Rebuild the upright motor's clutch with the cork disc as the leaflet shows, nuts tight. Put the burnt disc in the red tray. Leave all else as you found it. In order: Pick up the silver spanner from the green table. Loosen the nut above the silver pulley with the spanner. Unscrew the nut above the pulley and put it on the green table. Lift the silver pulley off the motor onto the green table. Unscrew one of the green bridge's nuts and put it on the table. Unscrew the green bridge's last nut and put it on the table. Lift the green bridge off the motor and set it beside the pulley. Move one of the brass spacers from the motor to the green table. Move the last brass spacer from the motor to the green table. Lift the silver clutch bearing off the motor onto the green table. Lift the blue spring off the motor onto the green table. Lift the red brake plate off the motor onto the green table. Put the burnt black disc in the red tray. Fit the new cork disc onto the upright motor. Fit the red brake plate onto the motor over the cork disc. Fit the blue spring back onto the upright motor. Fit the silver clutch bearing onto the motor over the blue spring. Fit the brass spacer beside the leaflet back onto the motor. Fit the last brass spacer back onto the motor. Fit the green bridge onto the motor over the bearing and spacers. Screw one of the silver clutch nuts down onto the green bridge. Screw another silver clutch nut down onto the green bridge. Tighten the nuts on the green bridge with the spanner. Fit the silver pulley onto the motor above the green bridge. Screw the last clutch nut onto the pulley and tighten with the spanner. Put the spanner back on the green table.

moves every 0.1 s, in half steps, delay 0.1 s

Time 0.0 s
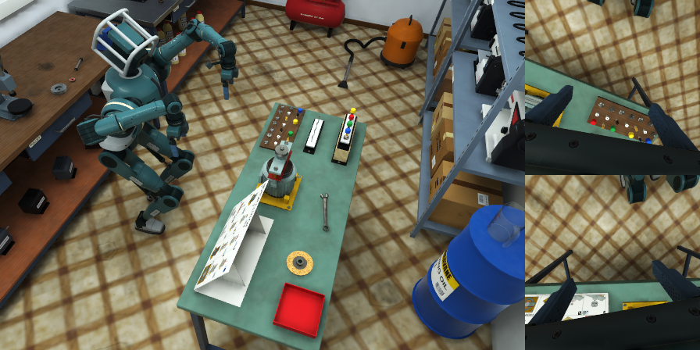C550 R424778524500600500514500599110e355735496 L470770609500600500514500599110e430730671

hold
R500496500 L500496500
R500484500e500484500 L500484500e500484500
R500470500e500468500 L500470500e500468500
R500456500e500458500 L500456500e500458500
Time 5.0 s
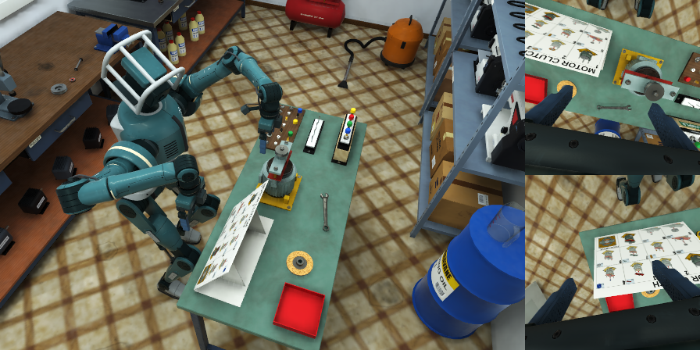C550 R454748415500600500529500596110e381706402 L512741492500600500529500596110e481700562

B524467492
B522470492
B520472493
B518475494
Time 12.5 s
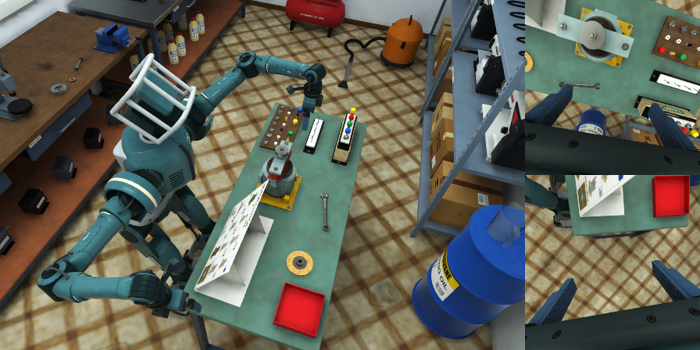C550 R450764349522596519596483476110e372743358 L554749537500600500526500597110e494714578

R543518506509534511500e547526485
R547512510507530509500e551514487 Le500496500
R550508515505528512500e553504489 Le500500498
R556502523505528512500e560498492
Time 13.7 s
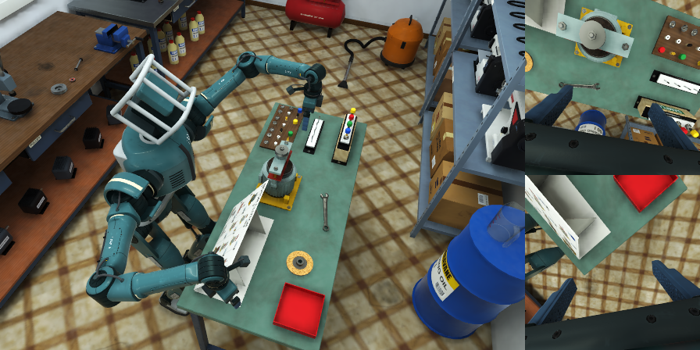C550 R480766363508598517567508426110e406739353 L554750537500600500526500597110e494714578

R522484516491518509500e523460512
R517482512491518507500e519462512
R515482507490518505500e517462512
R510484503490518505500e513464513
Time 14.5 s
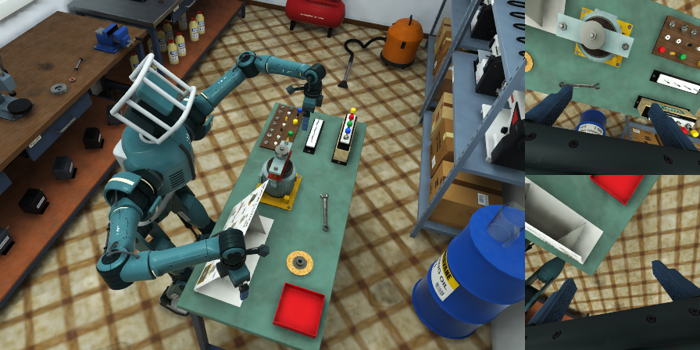C550 R487758367501600503545502411110e414723359 L554750537500600500526500597110e494714578

R502494498496506500500
R500496500
hold
R500500500
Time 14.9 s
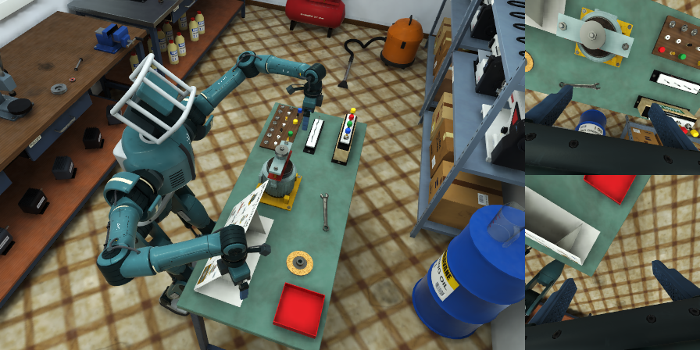C550 R487757367500600500541500409110e415721360 L554749537500600500526500597110e494714578

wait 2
B500500501
B498502509
B496505522
B493508536
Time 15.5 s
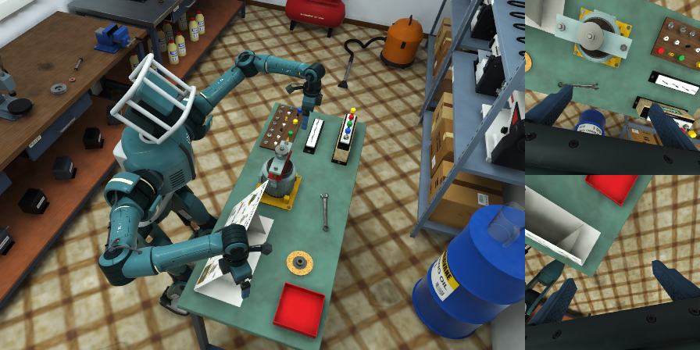C550 R489757368500600500543500410110e416721360 L553749540500600500524500597110e493714579

B490511549
B488513560
B486514567
B485515572
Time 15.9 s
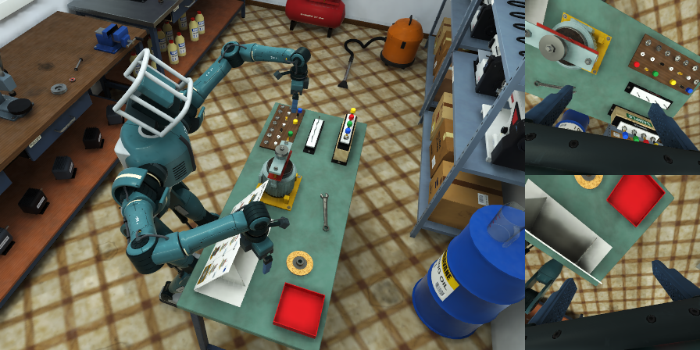C550 R506757393500600500559500419110e436721371 L538749573500600500506500600110e471714601

B485515574
B486515573
B487514566
B488513559
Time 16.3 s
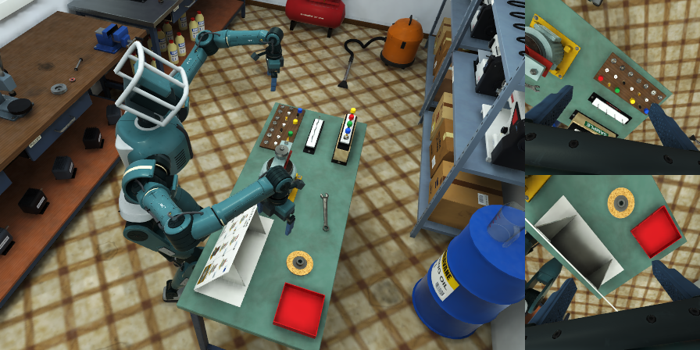C550 R519757421500600500573500432110e452721384 L516749603500600500487500599110e448714616

B490510548
B493507535
B496504522
B499502510
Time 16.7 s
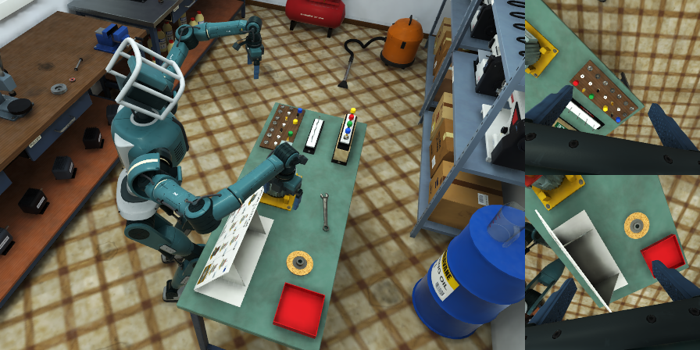C550 R524757441500600500581500442110e465721398 L497749622500600500474500597110e426714627

B502501510
B504502522
B506504538
B507506551
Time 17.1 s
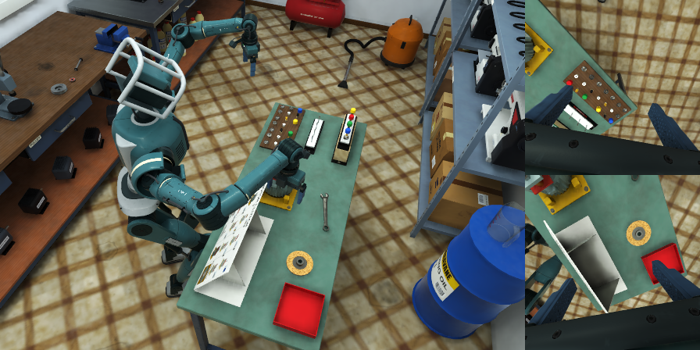C550 R529757448500600501584500446110e470721402 L492749627500600500469500595110e421714629

B508507560
B509508569
B510508573
B510508574
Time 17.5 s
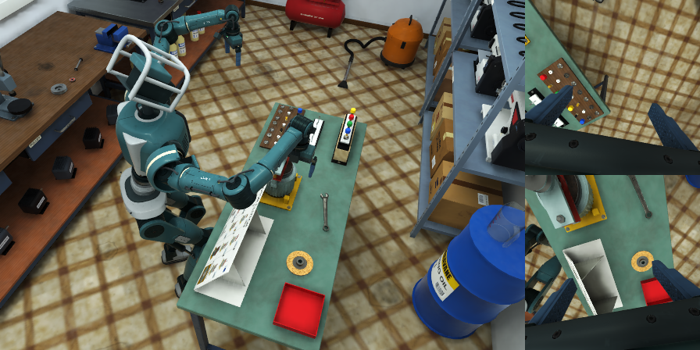C550 R540757478500600501593500463110e489721420 L470749647500600500452500588110e402714635

B509508570
B509507565
B508506558
B506505546
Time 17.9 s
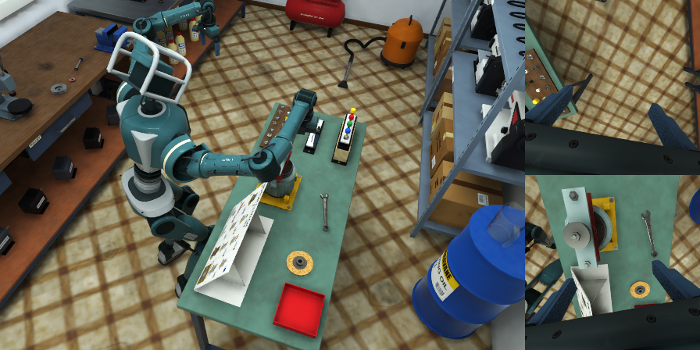C550 R545757513500600500598500483110e509721446 L443749664500600500435500576110e377714638

B505504534
B503502518
hold
hold
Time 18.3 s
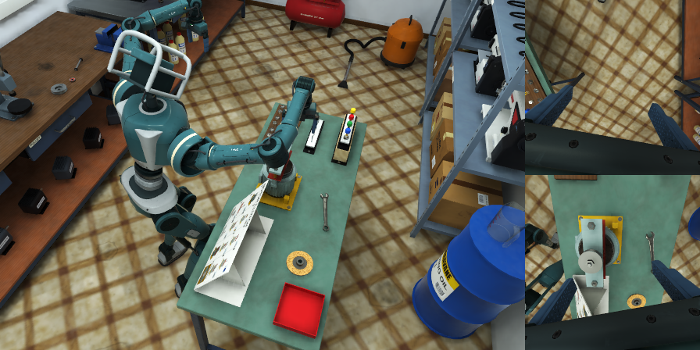C550 R546757528500600500600500491110e516721461 L430750670500600500429500570110e365714638

hold
hold
hold
hold
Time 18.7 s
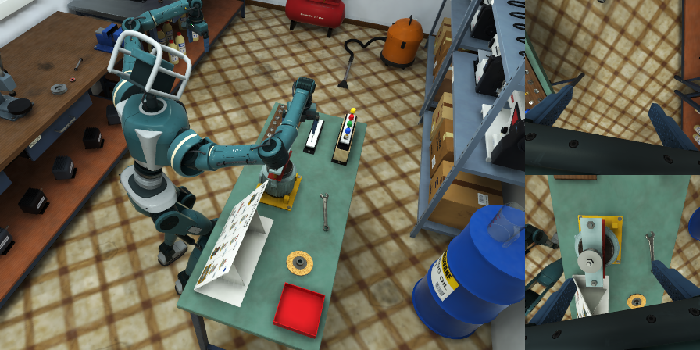C550 R546757527500600500600500491110e516721461 L431749669500600500429500570110e366714637

hold
R514524492
R531552485500500500460
R549582475500500500460
R557600467500500500460
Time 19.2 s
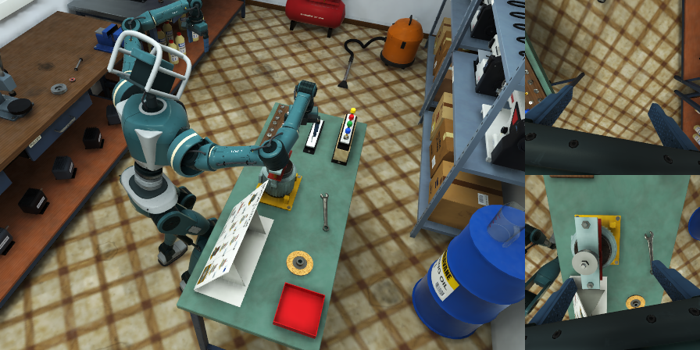C550 R549762526500600500600500491105e517723460 L431749669500600500429500570110e366714638

R561608462500500500460
R564608460500500500460
R564608460500498500462e507536495
R563608458e507530503
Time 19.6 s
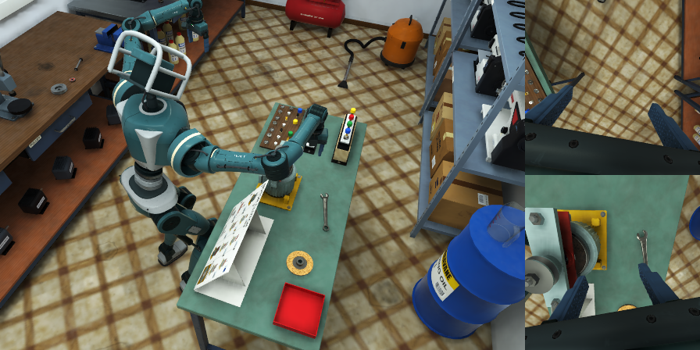C550 R562784518500600500600500491069e519733457 L431749669500600500429500570110e366714638

R565608457
R566606458
R562600463
R556592468
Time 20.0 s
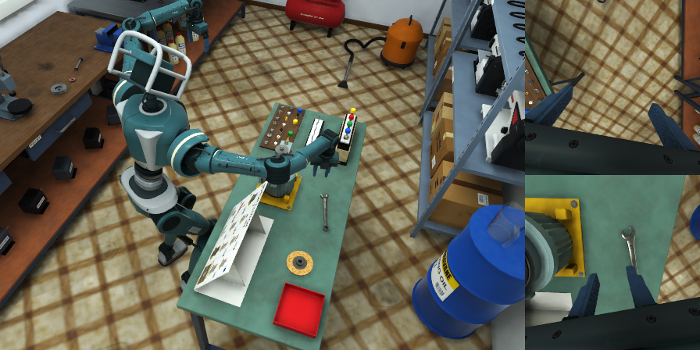C550 R575807509499600500600501492040e521740459 L431749669500600500429500570110e366714637

R541568478
R527546486
R514524495
hold
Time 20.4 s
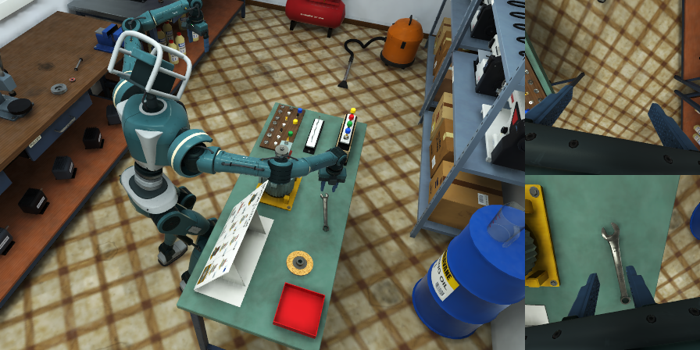C550 R585823503500600500600500492040e523748466 L431749669500600500429500570110e366714637

hold
hold
R500522493
R499548481
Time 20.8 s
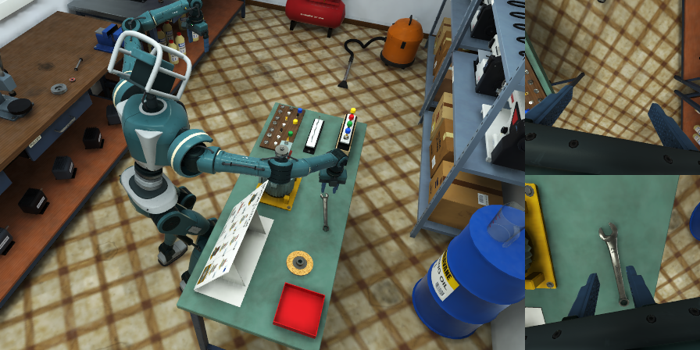C550 R585824503500600500600500492040e523748466 L431749669500600500429500570110e366714637

R499566471500502500500
R501572470
R501574470500504500500
R500568476
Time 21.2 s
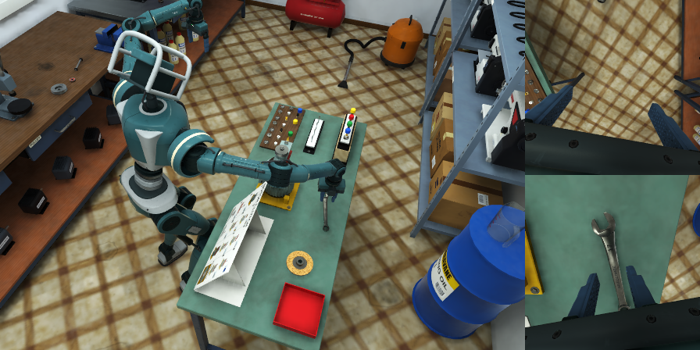C550 R585837498500600500600500491040e523754466 L431749669500600500429500570110e366714637

R501554487
R499540496
R500520500
R500506500
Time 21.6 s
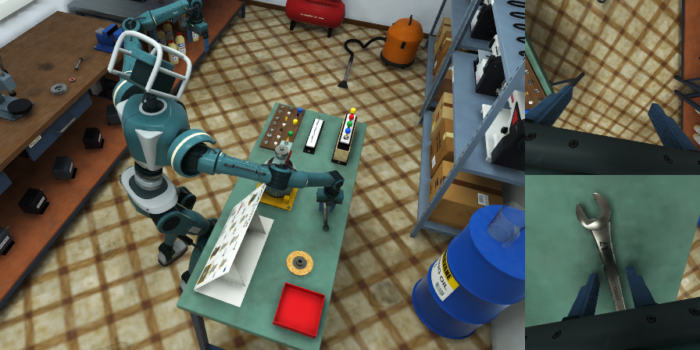C550 R585849494500600500600500490040e523761469 L431749669500600500429500570110e366714637

hold
R500504500500500500460
hold
hold
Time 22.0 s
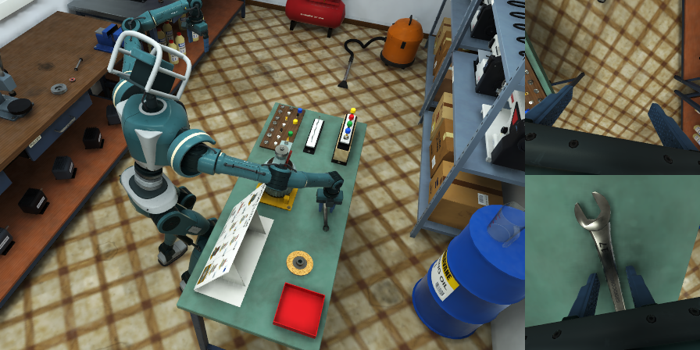C550 R585849494500600500600500490036e523761469 L431749669500600500429500570110e366714637

hold
hold
hold
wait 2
R499484498
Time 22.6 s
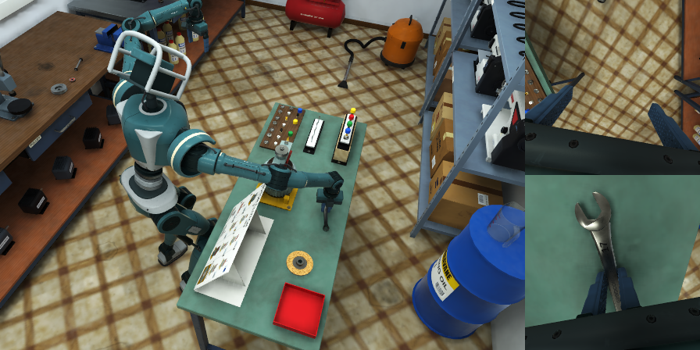C550 R585849494500600500599500490017e523761469 L431749669500600500429500570110e366714637

R496460501e501466480
R482426510
R465402517
R456390521
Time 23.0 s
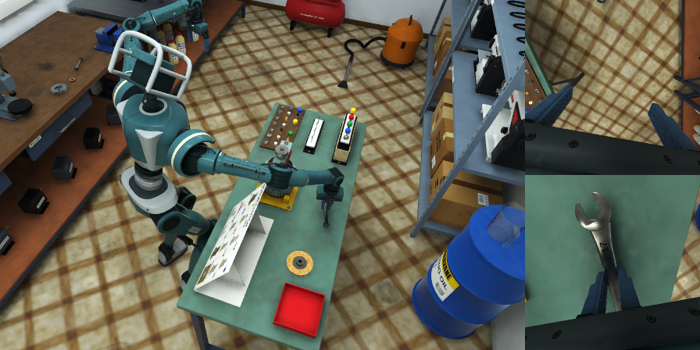C550 R584841495500600500599500490017e523755465 L431749669500600500429500570110e366714637

R452388522
R450388523501498502500
R448388524
R446388524e483468468
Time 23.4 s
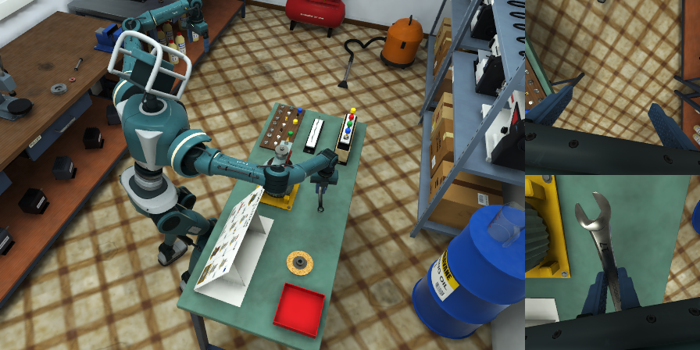C550 R574818500501600500600499490017e519744452 L431749669500600500429500570110e366714637

R442392521498498501500e484472474
R436396523e485474479
R430402525
R420406525500498500500
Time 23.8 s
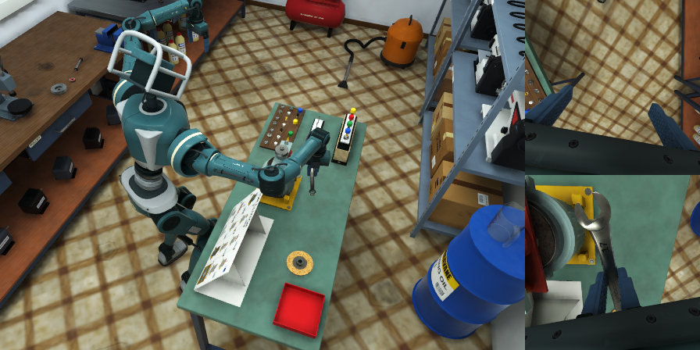C550 R559793506501600500600499492017e514737445 L431749669500600500429500570110e366714638

R412412525
R407422524498496501500
R402434525
R402462525500498503500
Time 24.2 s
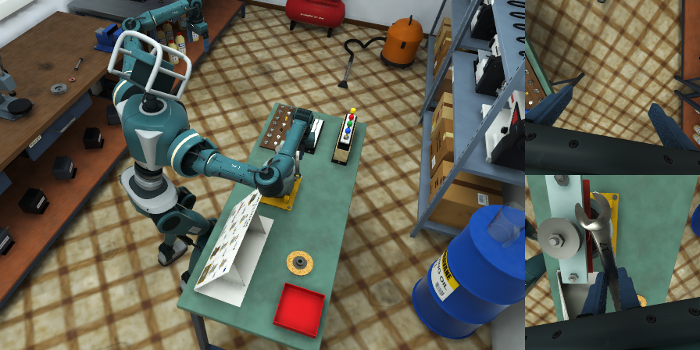C550 R543777510501600500600499493017e512735443 L431749669500600500429500570110e366714637

R410490522
R435514516e498494497
R463526509501498502500
R483520504
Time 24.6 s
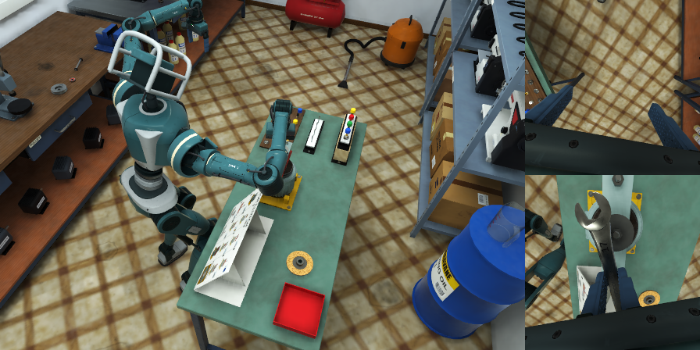C550 R525773515501600500600499494017e512733443 L431749669500600500429500570110e366714637

hold
hold
hold
R509500481500502500500
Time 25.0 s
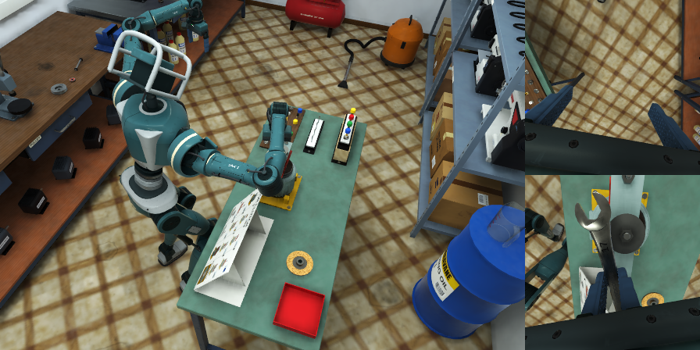C550 R523776515500600500600500495017e512734442 L431749669500600500429500570110e366714638

R520500462
R526500447500502500500
R530500445500502500500
R529504443499504498500
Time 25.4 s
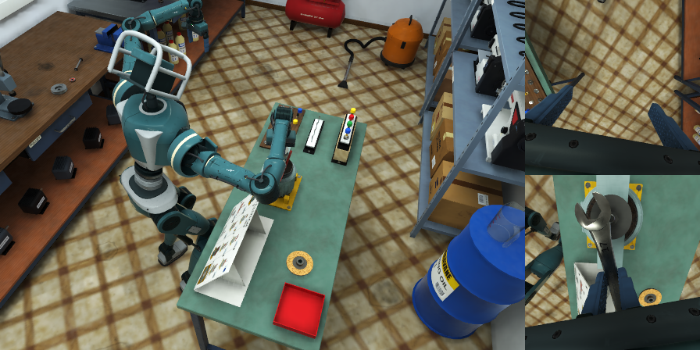C550 R527776507500600500600500494017e509737437 L431749669500600500429500570110e366714638

R525510448
R516522467
R508530487
R500524507
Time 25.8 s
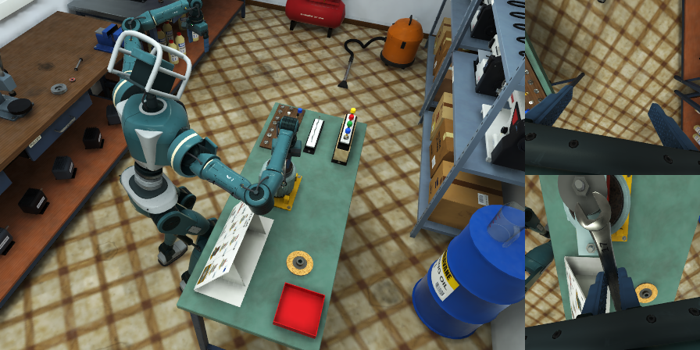C550 R532780498500600500600500492017e505744430 L431749669500600500429500570110e366714638

R497510517
R498502514
hold
hold
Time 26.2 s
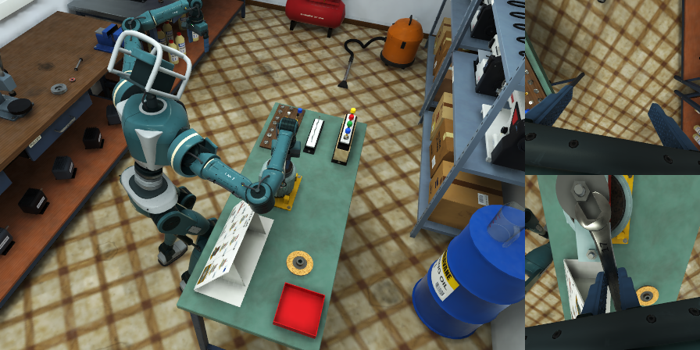C550 R532782500500600500600500492017e506743432 L431749669500600500429500570110e366714638

hold
R500498503
R497498507
R497498510
R498498511
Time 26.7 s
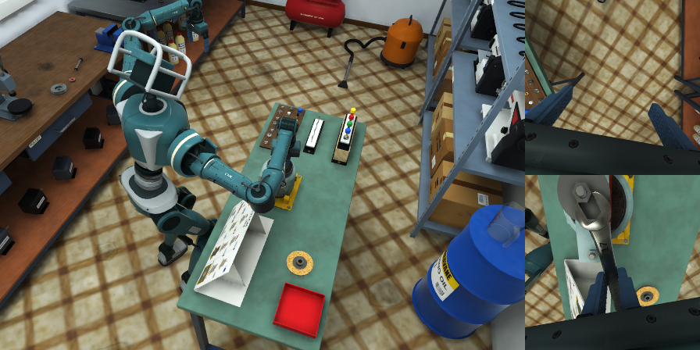C550 R531782501500600500600500492017e506743432 L431749669500600500429500570110e366714638

R498500511
R498500511
R498500511
R499498508
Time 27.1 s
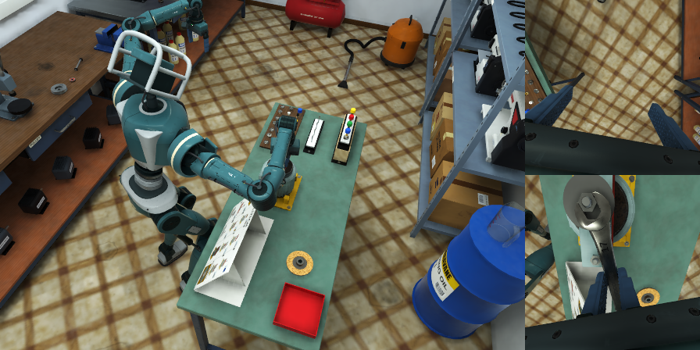C550 R531782503500600500600500492017e507742434 L431749669500600500429500570110e366714638

R499498506
hold
R500500503
hold
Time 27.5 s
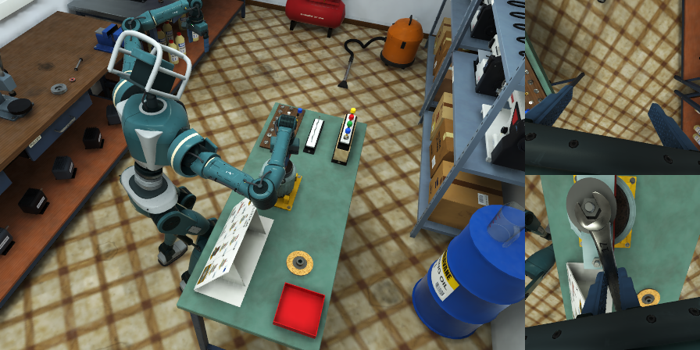C550 R531782504500600500600500492017e508741434 L431749669500600500429500570110e366714638

hold
R510498500500488500500
R522498499500474500500
R526500502500468500500
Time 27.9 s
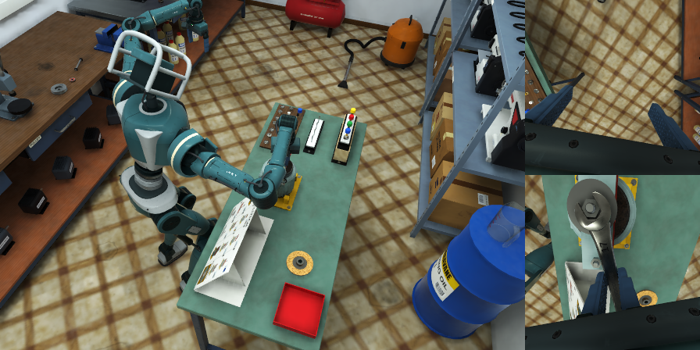C550 R532782505500600500600500498017e508741435 L431749669500600500429500570110e366714638

R530500504500466500500
R531500505500464500500
R532500507500464497500e505486511
R530500508500464497500
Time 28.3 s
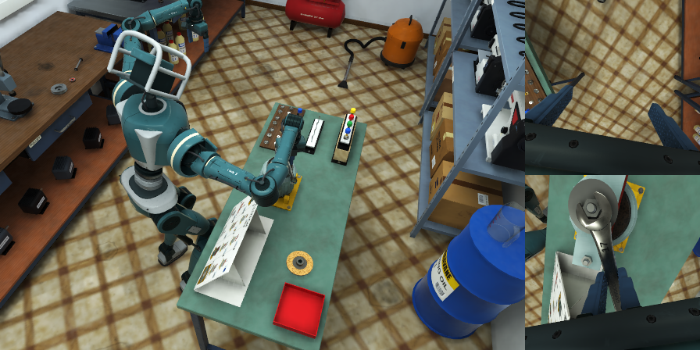C550 R537782505499600500598501521017e509740437 L431749669500600500429500570110e365714638

R530500511500466497500
R528500512500466497500
R526500513500466497500
R525500514500468497500
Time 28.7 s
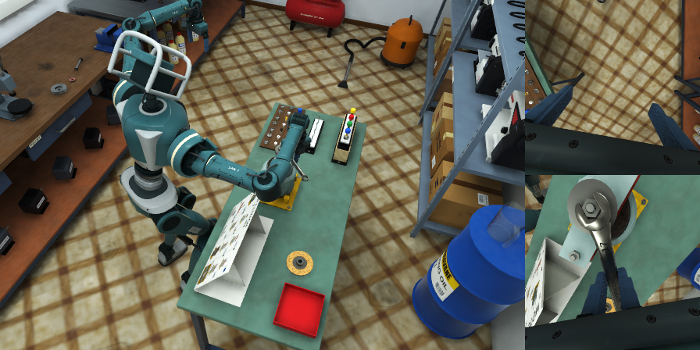C550 R542782507499600500589501546017e511738440 L431749669500600500429500570110e366714637

R522500514502470499500
R514500510500482500500
hold
hold
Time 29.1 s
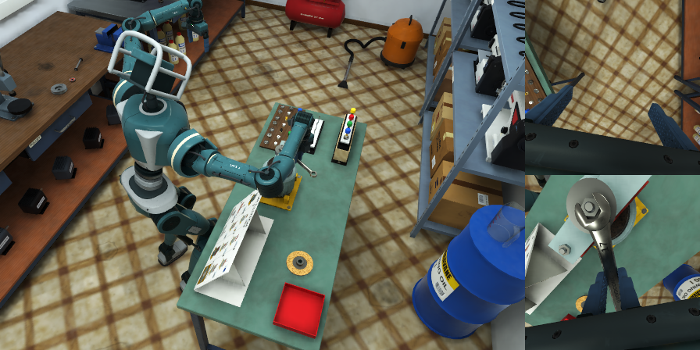C550 R546782510499600500579501561017e513736443 L431749669500600500429500570110e366714637

hold
R497500500502504499500
R498500497500508500500
R506498491500506500500
R517498486
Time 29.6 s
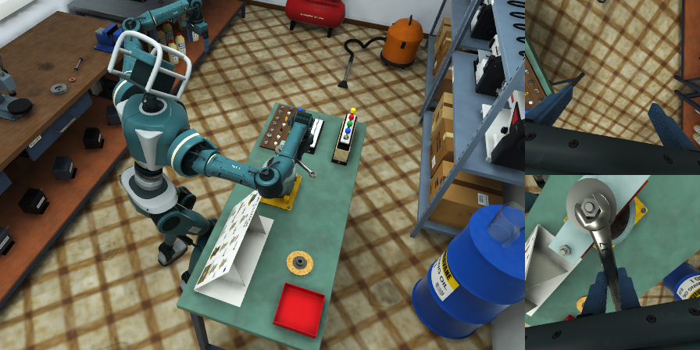C550 R545782509500600500581500559017e513737442 L431749669500600500429500570110e366714637

R523498481
R527496479
R525486480
R520474486
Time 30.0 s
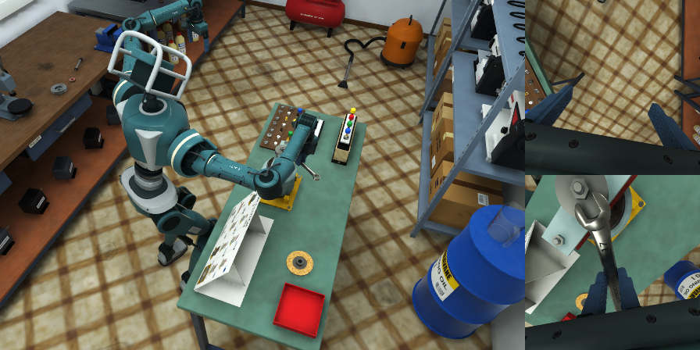C550 R550781506500600500581500558017e512737441 L431749669500600500429500570110e366714637

R504458509499506498500
R484446533499510498500
R458446562500512500500e510458535
R438458575500512500500
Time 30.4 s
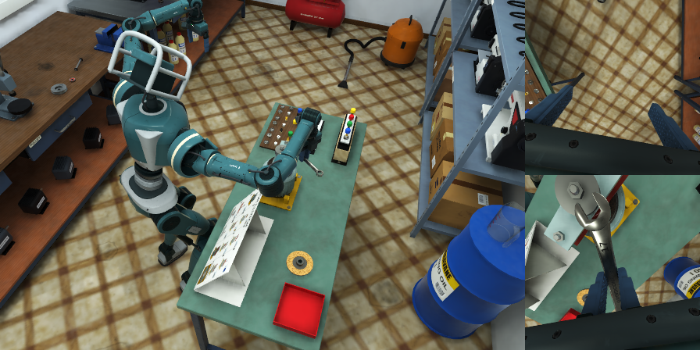C550 R551773507500600500584500555017e513735444 L431749669500600500429500570110e366714637

R442476567500510500500
R459488549501508502500
R480496524
R493498507500502500500
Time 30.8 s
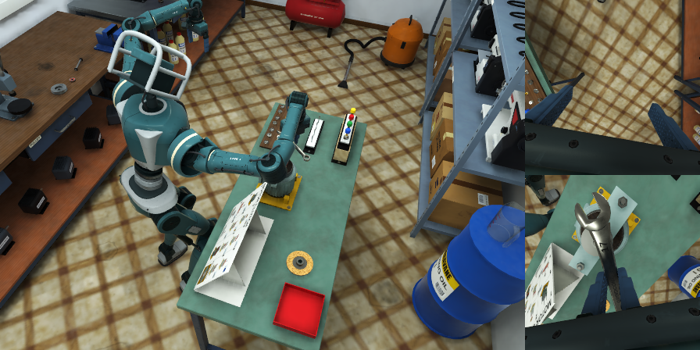C550 R540767521500600500587500548017e515728451 L431749669500600500429500570110e366714638

hold
hold
hold
B500501495
B501503486
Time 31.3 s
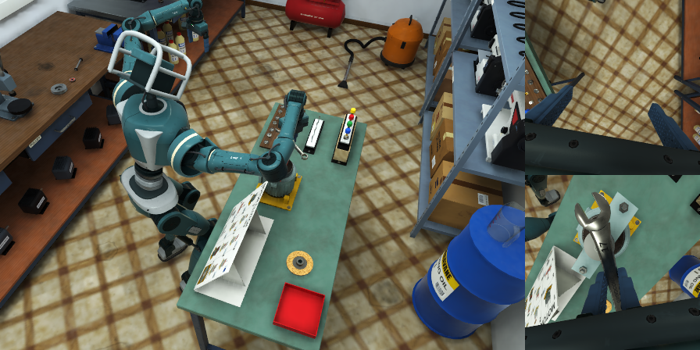C550 R539767522500600500588500548017e515727452 L431749669500600500429500570110e366714638

B503506476
R500500500 B504508467
B505510458
B506512450
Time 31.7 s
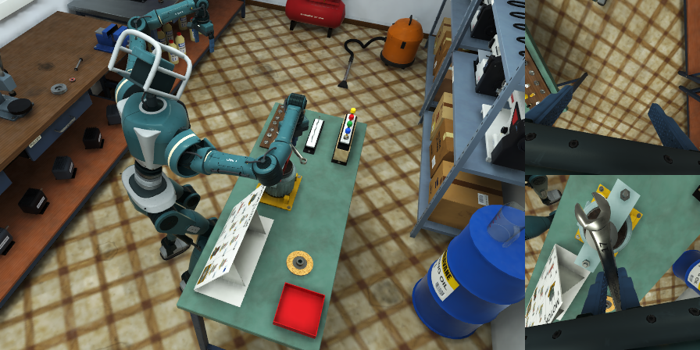C550 R538767515500600500591500542017e510727447 L440749669500600500433500575110e373714642

B507514442
B507516435
B508517429
B509518426
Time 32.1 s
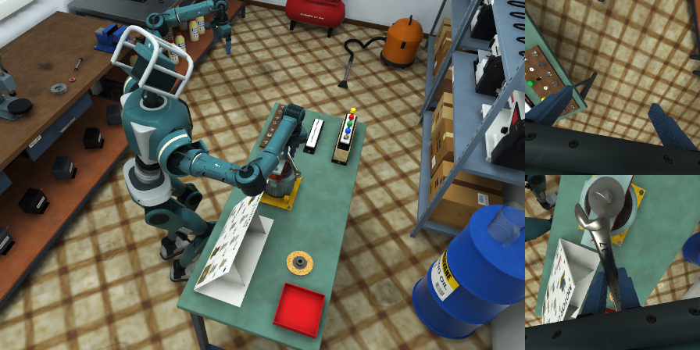C550 R534767498500600500597500526017e495727436 L463749667500600500447500585110e393714651

B510518422
B510519419
B510519418
B510520418
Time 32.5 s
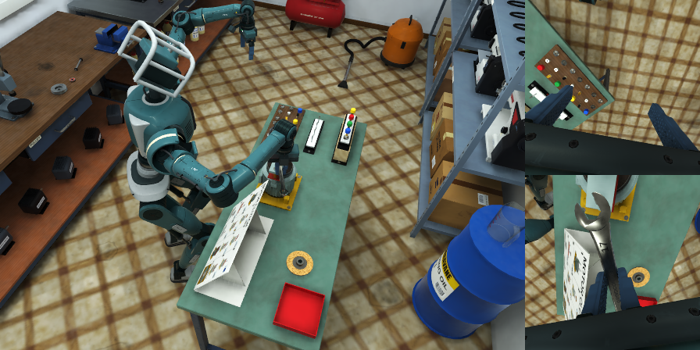C550 R523767474500600500600500500017e466728423 L498749655500600500471500596110e430714658

B510519419
B509518422
B509517426
B508517431
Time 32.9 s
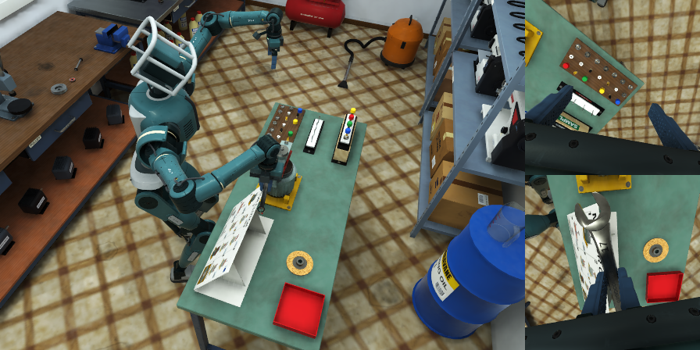C550 R509767457500600500598500479017e446727419 L524749639500600500492500600110e453714657

B507515437
B507514443
B506512451
B505510459
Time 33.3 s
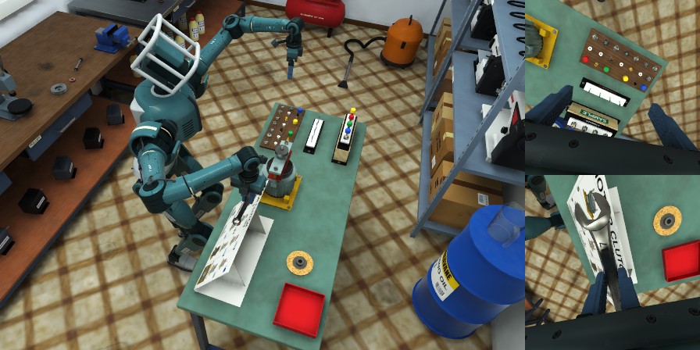C550 R494767444500600500592500460017e425727420 L543749620500600500511500599110e478714652

B503508467
B502505477
B501503487
hold
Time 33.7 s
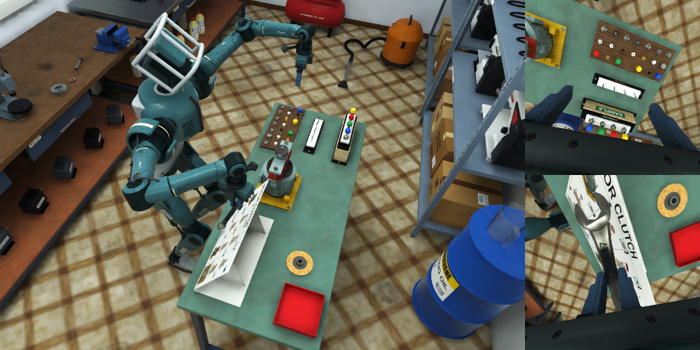C550 R485767439500600500587500451017e414727421 L552749609500600500521500598110e490714647

hold
hold
hold
hold
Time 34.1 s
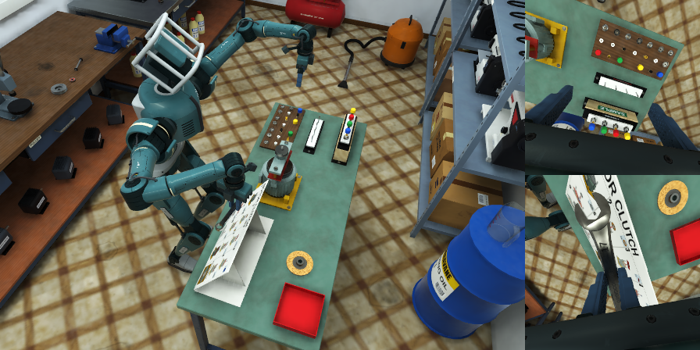C550 R484767438500600500587500451017e413727422 L552749608500600500522500598110e491714647

L493504474500506500500
L485510445500514500500
L477516413500520500500
L472522391500524500460e520488461
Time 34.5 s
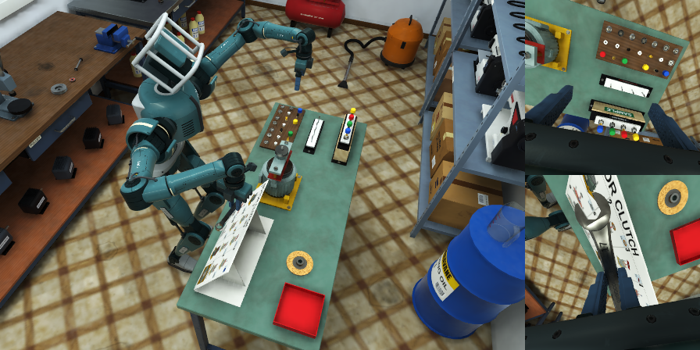C550 R484767438500600500587500451017e413727422 L550751600500600500528500596110e492714645

L467526382500522500460e521486451
L465526382500520500460e523488443
L467526384498518500460e524490437
L467528382498516500460e524490431
